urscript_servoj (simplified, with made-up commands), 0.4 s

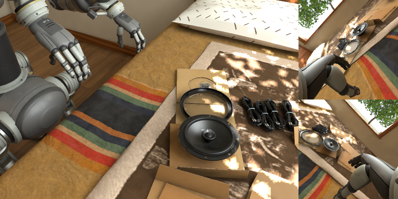R joints 83 48 -68 133 -145 93 -106, 573 -122 282, 0 0 -100, 100 0 0, 81, tips 13 -10 103, 18 89 104, 3 90 105, -11 90 102, -24 88 86. L joints 11 20 -5 133 5 -78 20, 510 219 142, 2 1 -100, -100 -6 -2, 56, tips 13 -4 104, 20 -72 106, 5 -74 105, -8 -34 55, -18 -33 50. Torso joints 158. Camera 987 -483 629, -38 66 -65, 87 49 -1
right: servoj([1.4460, 0.8431, -1.1852, 2.3251, -2.5285, 1.6201, -1.8503])
right: rq_move(0)
right: set_thumb([0.013, -0.010, 0.103])
right: set_index([0.018, 0.089, 0.104])
right: set_middle([0.003, 0.090, 0.105])
right: set_ring([-0.011, 0.090, 0.102])
right: set_little([-0.024, 0.088, 0.086])
left: servoj([0.1907, 0.3454, -0.0796, 2.3140, 0.0953, -1.3576, 0.3481])
left: rq_move(77)
left: set_thumb([0.013, -0.004, 0.104])
left: set_index([0.020, -0.072, 0.106])
left: set_middle([0.005, -0.074, 0.105])
left: set_ring([-0.008, -0.034, 0.055])
left: set_little([-0.018, -0.033, 0.050])
set_torso([0.158])

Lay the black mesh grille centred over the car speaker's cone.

left: servoj([0.3909, 0.2149, -0.1815, 2.0358, -0.1437, -1.1624, 0.4395])
left: rq_move(130)
left: set_thumb([0.013, -0.014, 0.104])
left: set_index([0.020, -0.068, 0.105])
left: set_middle([0.005, -0.069, 0.105])
left: set_ring([-0.008, -0.034, 0.054])
left: set_little([-0.018, -0.033, 0.049])
